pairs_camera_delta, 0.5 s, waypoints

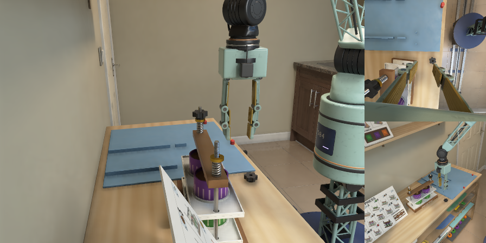R 169 26 891, 2 95 32, 100 -4 4, 56. Camera 486, -3 -95 -32

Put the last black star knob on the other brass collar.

position x=+46 y=+101 z=+36 rotation rx=-0.4 ry=-15.4 rz=-5.3 grip=+1
